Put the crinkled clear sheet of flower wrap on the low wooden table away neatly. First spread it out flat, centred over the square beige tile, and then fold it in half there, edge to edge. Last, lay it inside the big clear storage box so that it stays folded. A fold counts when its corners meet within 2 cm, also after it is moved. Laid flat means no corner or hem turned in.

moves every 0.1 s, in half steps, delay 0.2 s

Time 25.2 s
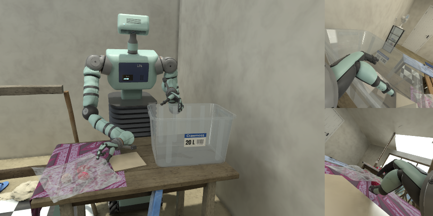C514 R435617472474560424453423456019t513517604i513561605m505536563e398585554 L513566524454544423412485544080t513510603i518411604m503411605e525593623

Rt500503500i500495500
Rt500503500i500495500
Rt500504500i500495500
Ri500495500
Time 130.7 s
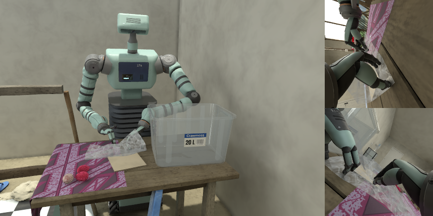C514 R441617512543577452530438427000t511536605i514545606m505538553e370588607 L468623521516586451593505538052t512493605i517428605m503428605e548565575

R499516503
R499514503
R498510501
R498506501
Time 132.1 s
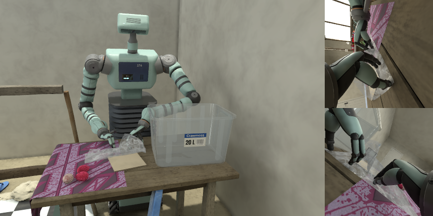C514 R440623512543576451529437428000t511536605i514545606m505538553e373588608 L467622523516586451592505538052t515493604i517428605m503429605e549566577

L489474552501486502500e496524529
L491464542500480504500e490526527
L492454526500474504500
L496448511500470504500
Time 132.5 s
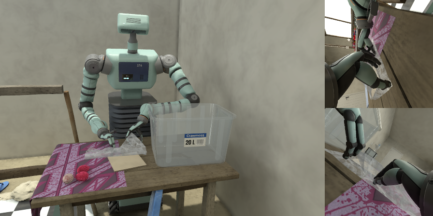C514 R440623512543576451529437428000t511536605i514545606m505538553e373588608 L466618532519586452588506546052t513493604i517428605m503428605e548572583

L500448500501468506500
L503454496501470506500
L501460497500476504500
L499472498501484502500
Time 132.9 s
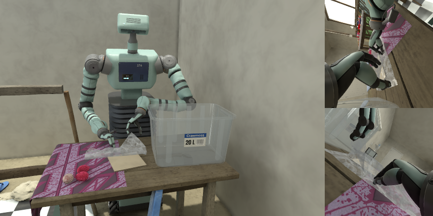C514 R440623512543576451529437428000t511536605i514545606m505538553e373588608 L465607534525587458575509565052t513493604i517428605m503428605e542578588

L499482498500492500500
Le496498497
L501496502498498501500
hold
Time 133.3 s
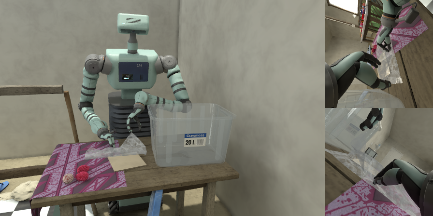C514 R440623512543576451529437428000t511536605i514545606m505538553e373588608 L465602534528588462568510573052t513493604i517428605m503428605e538580588

L498498501500500500500
R500500500
L500498500
hold
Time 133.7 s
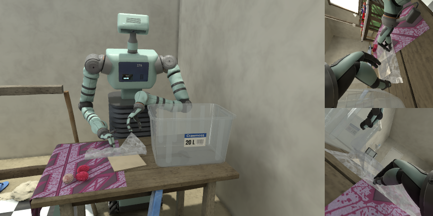C514 R440623512543576451529437428000t511536605i514545606m505538553e373588608 L465602534528588461568511573052t513493604i517428605m503428605e538580589

hold
L497492495503496501500
L491488486505492502500
L485480474508488503500
L478474457511482504500
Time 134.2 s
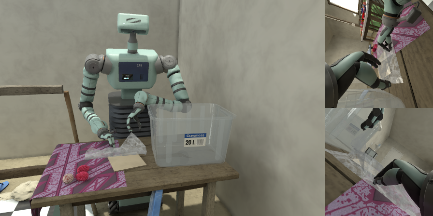C514 R440623512543576451529437428000t511536605i514545606m505538553e373588608 L465601533528589463566510574052t513493604i517428605m503428605e536581588

L472484440513482505500e438494456
L467500429511486504500e447482448
L469516429505492502500e462476452
L473530433
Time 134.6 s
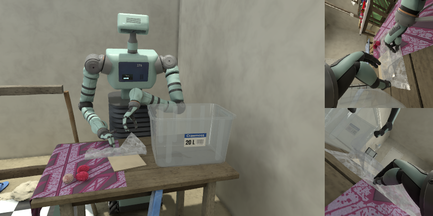C514 R440623512543576451529437428000t511536605i514545606m505538553e373588608 L460599522529592475556504583052t513493604i517428605m503428605e523580579

L478540448
L481544465
L486544475497500499500
L492540484495500498500
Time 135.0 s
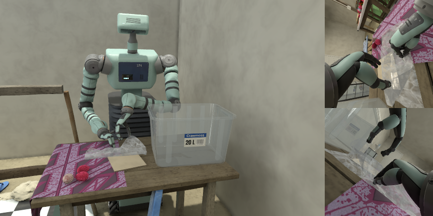C514 R440623512543576451529437428000t511536605i514545606m505538553e373588608 L454606509530593478554503584052t513493604i517428605m503428605e518575573

L498534486494500496500
L502526486495502494500
L504522485494500492500
L502522486492500493500
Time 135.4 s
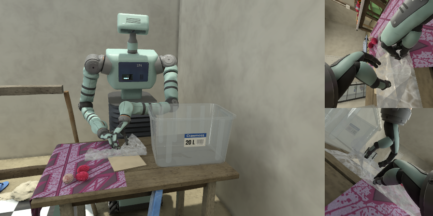C514 R440623512543576451529437428000t511536605i514545606m505538553e373588608 L453615504533591475554504584052t513493604i517428605m503428605e515575572

L503520488493500494500
L504516489495500494500
L502508495t500499500
hold
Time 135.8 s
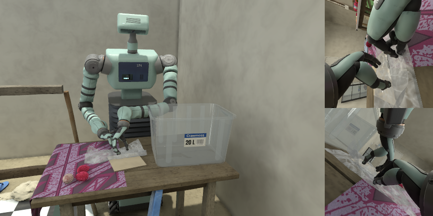C514 R440623512543576451529437428000t511536605i514545606m505538553e373588608 L453620501538588471554505584053t513494604i517429605m503428605e513574571

hold
Li501499500
L502498499
L504498494498500496500
L505498487495500494500e494488487
